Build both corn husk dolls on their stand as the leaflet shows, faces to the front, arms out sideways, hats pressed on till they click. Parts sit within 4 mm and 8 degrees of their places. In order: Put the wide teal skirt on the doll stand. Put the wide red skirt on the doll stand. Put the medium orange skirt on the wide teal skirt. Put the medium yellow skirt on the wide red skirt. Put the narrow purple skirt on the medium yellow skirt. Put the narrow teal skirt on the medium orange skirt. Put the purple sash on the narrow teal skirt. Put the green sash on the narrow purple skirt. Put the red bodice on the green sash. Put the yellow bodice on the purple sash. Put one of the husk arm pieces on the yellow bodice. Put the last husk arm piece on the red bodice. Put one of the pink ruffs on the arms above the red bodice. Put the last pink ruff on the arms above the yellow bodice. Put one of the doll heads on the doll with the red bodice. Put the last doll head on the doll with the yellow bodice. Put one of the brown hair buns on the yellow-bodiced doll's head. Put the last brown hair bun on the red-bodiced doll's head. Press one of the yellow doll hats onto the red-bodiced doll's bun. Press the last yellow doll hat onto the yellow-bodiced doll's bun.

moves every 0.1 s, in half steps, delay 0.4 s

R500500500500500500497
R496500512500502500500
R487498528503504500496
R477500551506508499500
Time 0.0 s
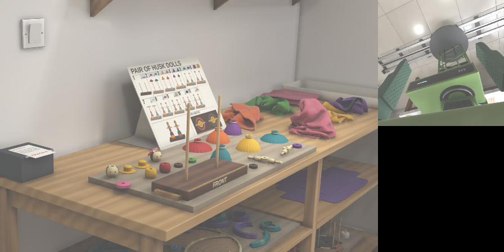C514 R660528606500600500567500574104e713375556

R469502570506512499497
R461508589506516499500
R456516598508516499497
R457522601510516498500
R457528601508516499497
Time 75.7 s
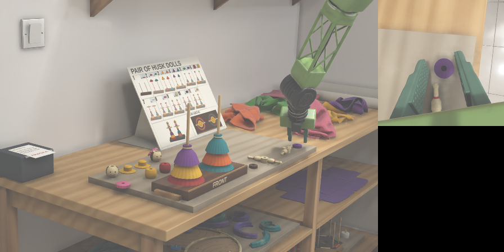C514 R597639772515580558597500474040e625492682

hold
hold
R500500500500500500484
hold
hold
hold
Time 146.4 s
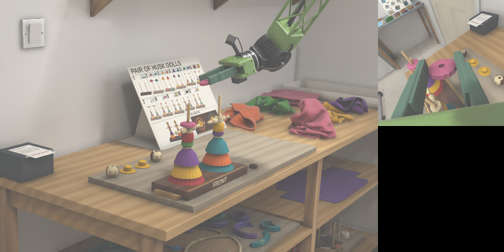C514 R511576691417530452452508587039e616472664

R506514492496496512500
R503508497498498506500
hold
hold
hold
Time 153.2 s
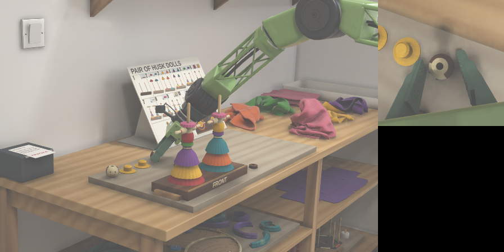C514 R476642714440580500500500600043e587524656

hold
R500484500
R500464497497498500500
R500440490496496499500
R497428482494494501500
R495416468493492499500
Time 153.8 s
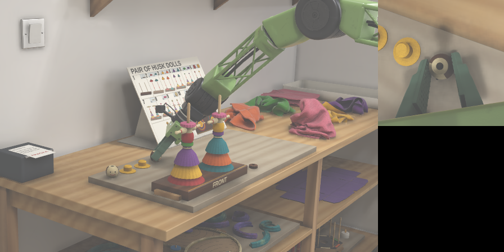C514 R476641714440580500500500600031e587524656

R496410458493490499500
R497408449493490499500
R501410444493490499500
R504414441494490498500
R507416437496488499500
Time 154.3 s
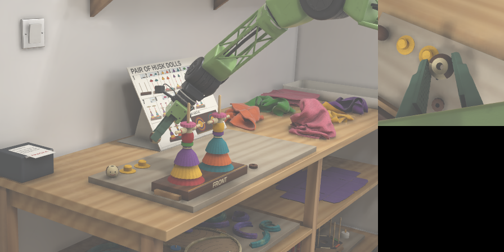C514 R475626710440579494496504600031e589511654

R514420432497488500500
R522426428498488499500
R529432426498490499500
R536440424500490500500
R543448421502490501500
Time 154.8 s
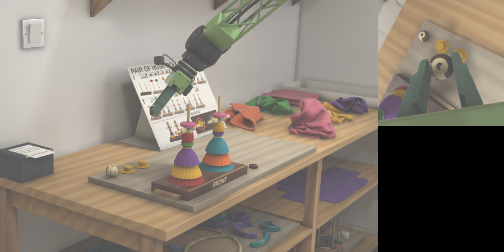C514 R476600693441579484485509599031e591489647

R548454418502490501500
R553464419504490501500
R554474423506490499500
R551486431506490499500
R542496441507492501500
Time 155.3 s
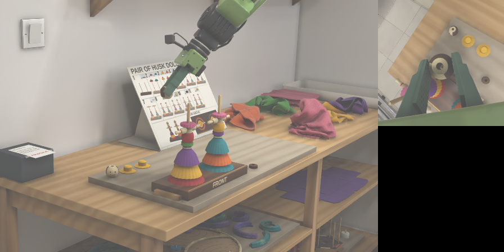C514 R485583673442579479477508597031e596465636

R529508461507494501500
R516514480506496499500
R505512494504498498500
R503504497
hold
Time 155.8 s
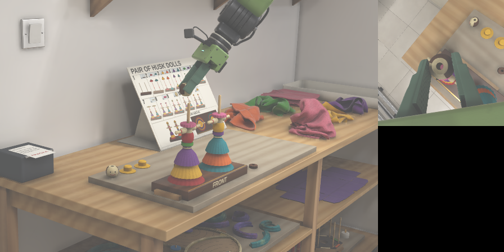C514 R498578655442579480469502595031e603447625

hold
hold
hold
R500508500
R499516502
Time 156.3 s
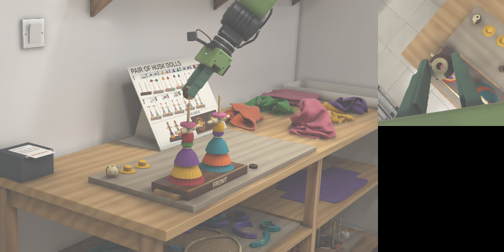C514 R499580653443580481468500595031e603446623

R499518502
R500518500
R501522498
R500530500
R500536500
R500540500
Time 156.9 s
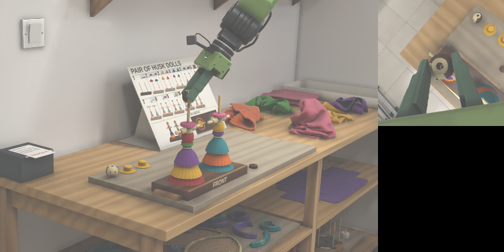C514 R499582653443580481468500595031e602447624

R500536500
R500528500
R500520500
R500514500
hold
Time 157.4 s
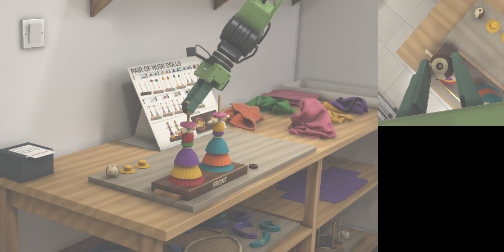C514 R499591653443580481468500595031e599452626

hold
hold
hold
R500502500500500500518
hold
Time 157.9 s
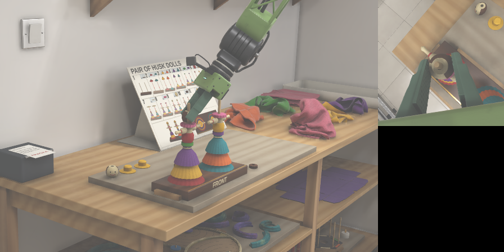C514 R499596653443580481468500595031e597456627

hold
hold
R500498500
hold
hold
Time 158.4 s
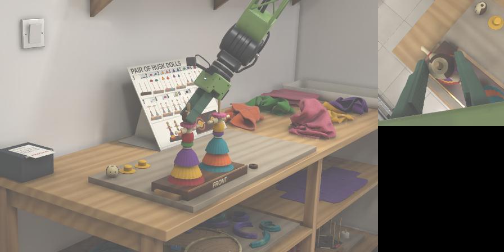C514 R499596653443580481468500595046e597456627

hold
R500490500497498500500
R496480499493498499500
R477476494488498498500
R452480489484496497500
R431490493484494497500
R423500500485494496500
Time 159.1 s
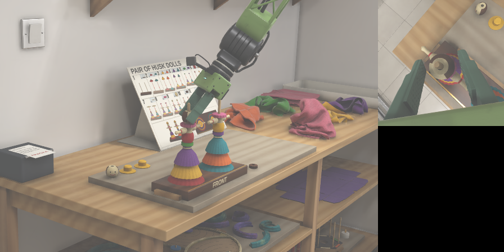C514 R499595653443580480467501594050e597455627

R420520513491494495500
R421538524493496497500
R427556536496500499500
R431570544500502500500
R432578546504506501500
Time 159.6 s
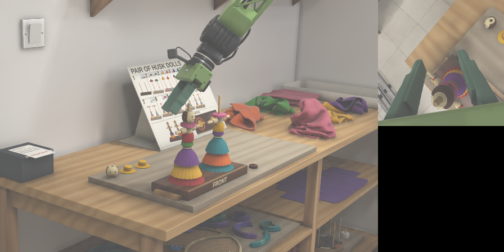C514 R486591652447578468464513592050e592463628

R432582546506508502500
R432580543511512506500
R431578544514514508500
R437568539515516507500
R447558534516516505500
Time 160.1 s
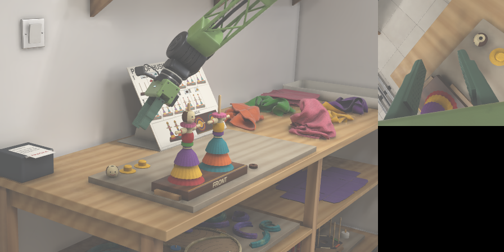C514 R468604660449579465463517591050e581492633

R464542522515514504500
R480530512510510503500
R495518506
hold
hold
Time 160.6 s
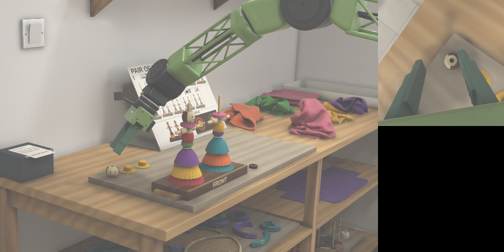C514 R450626672443580481474505596050e573518634

hold
R500518500
R500534500
R497544500
R499542502
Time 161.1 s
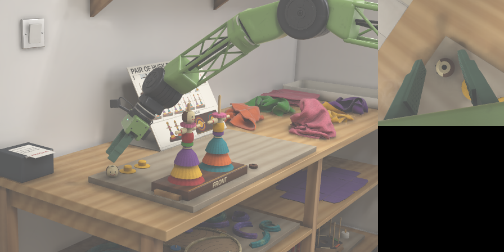C514 R447630673441580487478500598050e572521633

R500534500
R500522500
R500512500
R500508500
R500504500
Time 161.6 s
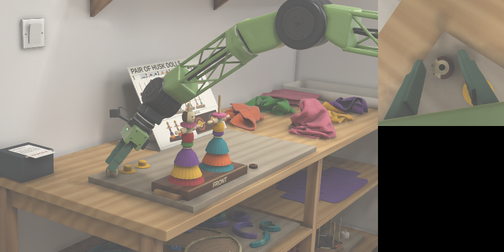C514 R447638673441580487478500598050e571528633

hold
R500500500500500500476
hold
hold
hold
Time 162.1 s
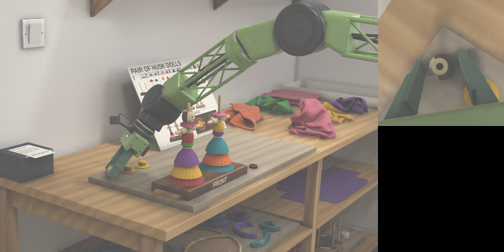C514 R447642673441580487478500598050e571531633

hold
hold
hold
hold
R502482501502498501500
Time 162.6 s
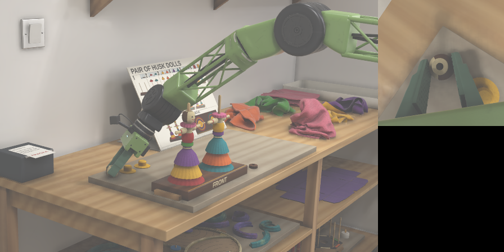C514 R447642673441580487478500598032e571531633

R504464501502496501500
R516442503500490500500
R529434503501484498500
R546422506500480500500
R561420508500478500500
R571424511500476500500
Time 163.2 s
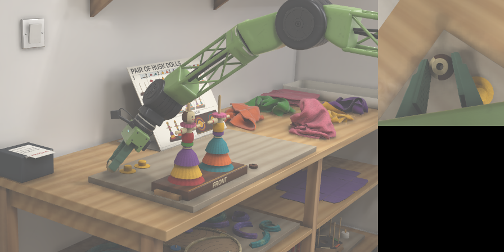C514 R448636673441580486476499597031e571528633

R577426513498476499500
R578428512497476500500
R581430511497478500500
R582432510497478500500
R582430510497478500500
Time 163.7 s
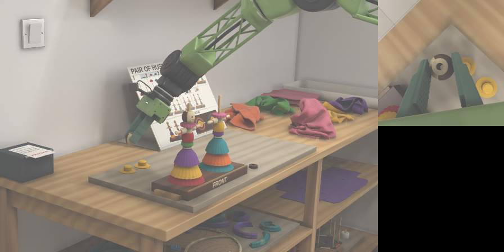C514 R463616676444579476458498591031e579506638

R582432507498478499500
R583432505498478499500
R586436505498478499500
R587440506497478497500
R592448507498478496500
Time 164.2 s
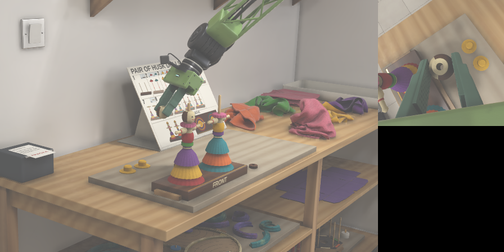C514 R484597679449578464441499581031e591484644

R593456509500480497500
R588472509500480497500
R575486509501482496500
R551504507503484497500
R527510504501488498500
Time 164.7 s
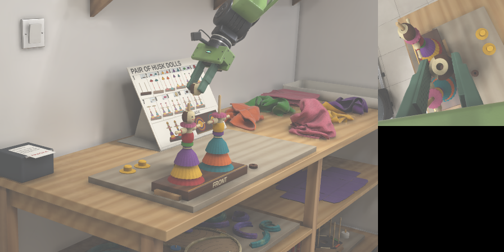C514 R505583680457578455428500570031e604466647

R512510502
hold
hold
hold
R500508500
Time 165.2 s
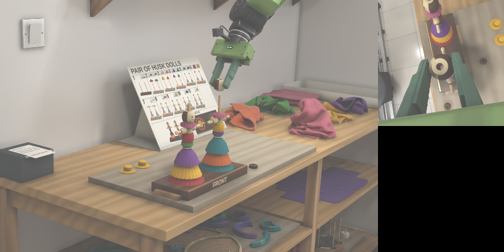C514 R522580682465580450418500558031e612460650

R500514500
R500518500
R500520500
R500524500
R500530500
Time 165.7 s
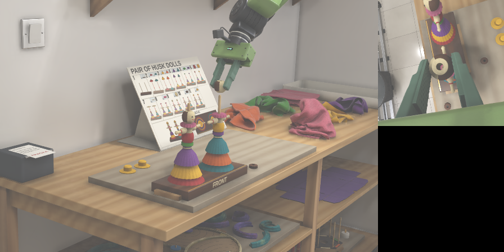C514 R522581682465580450418501558031e612461651

R500536500
R500538500
R500536500
R500530500
R500522500
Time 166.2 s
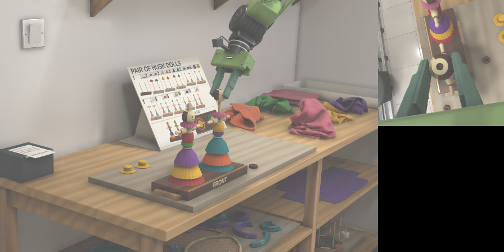C514 R522588682465580450418501558031e610464652

R500514500
hold
hold
hold
R500502500501500498518
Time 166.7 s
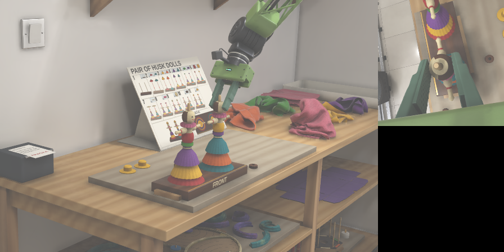C514 R522596682465580450418501558031e608470654

hold
hold
hold
hold
hold
R507486508500502500500
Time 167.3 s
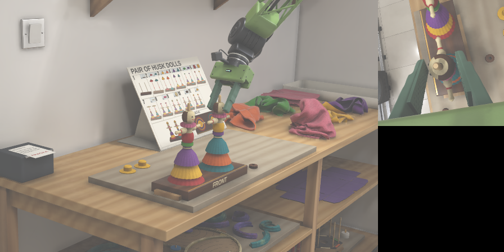C514 R522596682466580451418501558049e608470654

R513474518504504498500
R526478534505508497500
R539496544507512495500
R553518556509514492500
R559530558512516492500
R557550551510516490500
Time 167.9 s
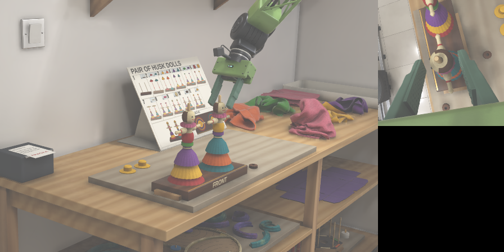C514 R524592685465581453420500560049e609467654

R556568542510516490486
R550584530510516490500
R545592524509516489500
R539600519509514489500
R533598514509512489500
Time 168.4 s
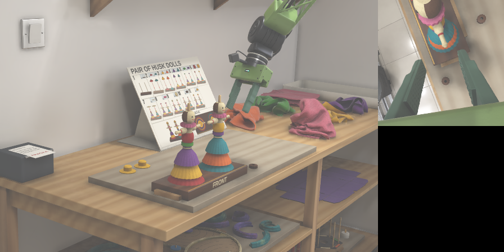C514 R538601699466587465429500570049e617465659

R525586507508512491500
R516574505508510493500
R507556503507508495500
R503536503
R500518500501502498500
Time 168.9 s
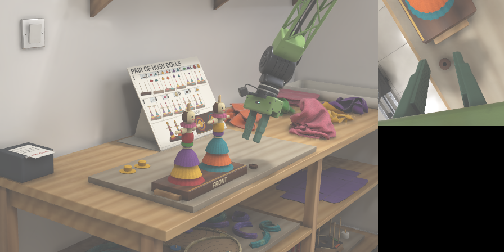C514 R549626704470592476439501579035e616475666

hold
hold
hold
R502516501
R502530501
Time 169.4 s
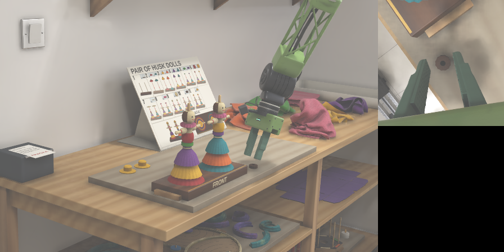C514 R550637705472594480443500582035e613483668

R500534500
R498524499
R500516500
R500510500
R500504500
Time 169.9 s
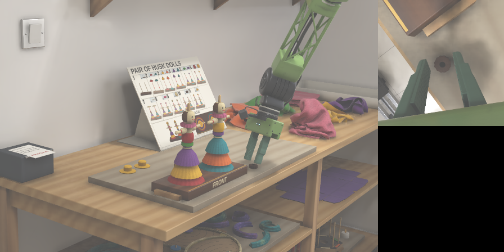C514 R551641705472594480443500582035e613486668

hold
R500500500500500500482
hold
hold
hold
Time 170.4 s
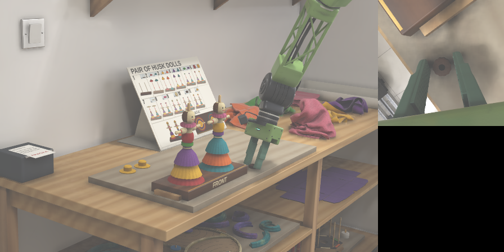C514 R550644705472594481443500582035e612489669

hold
hold
R500500500500500500504
hold
hold
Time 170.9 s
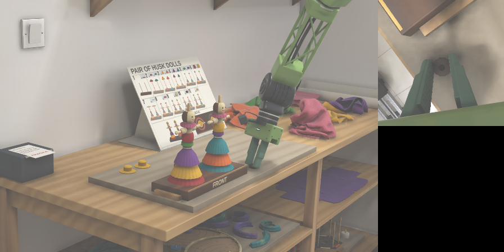C514 R550644705472594481443500582024e612489669

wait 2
R500484500
R498464499
R495440496498502499500
R491426492497502500500
R484412487497500500500
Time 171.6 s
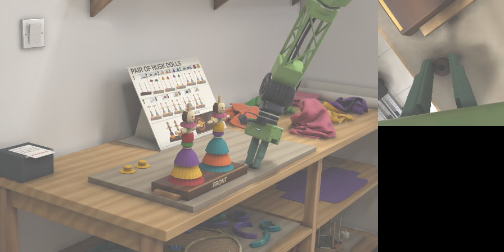C514 R550644705472594481443500582024e612489669

R478404482497500500500
R472402480497502500500
R471402479
R468404476499500502500
R463406473
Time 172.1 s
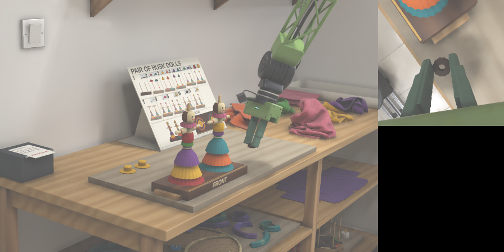C514 R548625703471594480444501583024e614476665

R461408471
R460410470
R455422466500498500500
R449436464
R448458463501498498500
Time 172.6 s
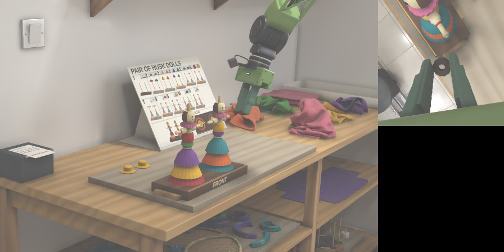C514 R539599696471593479444501583024e616459654

R449476464
R461496471503500500500
R475508483503500500500
R489506494
hold
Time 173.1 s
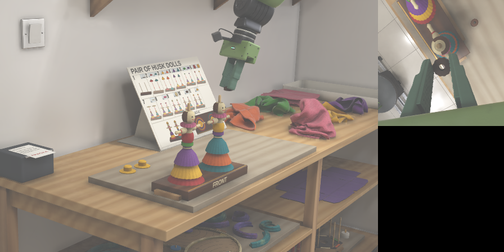C514 R526582687472594479443501582024e613450642

R500500500
hold
R498502499
R500508500
R500514500
R500518500
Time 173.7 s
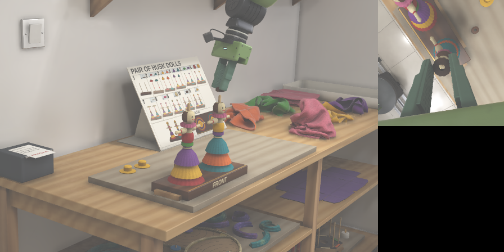C514 R522583684472594480443500582024e610451639

R500518500
R500522500
R500524500
R500520500
R500514500
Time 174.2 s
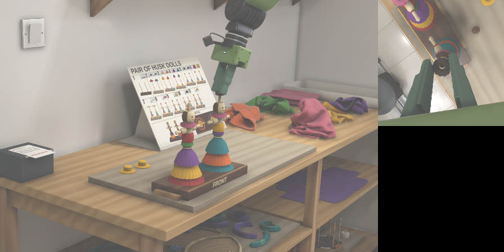C514 R522586684472594480443500582024e609452640

hold
hold
hold
R500500500500500500512
hold
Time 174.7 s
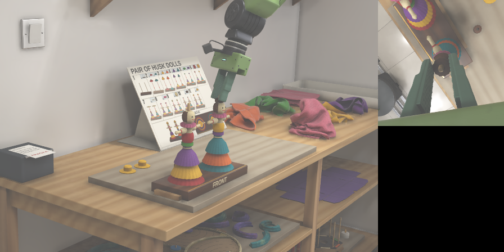C514 R522591684472594480443500582024e608455641

hold
hold
hold
hold
R498486499
R493474499498504499500
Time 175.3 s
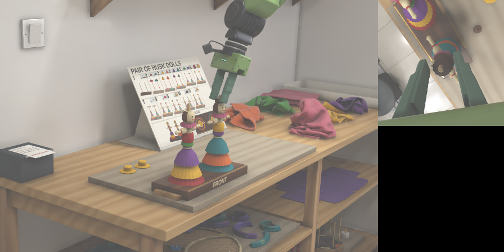C514 R522591684472594480443500582036e608455641

R476474498498506499500
R457490499498508496500
R445510504498508496500
R442524515503508497500
R442544528505508497500
R440562533507510495500
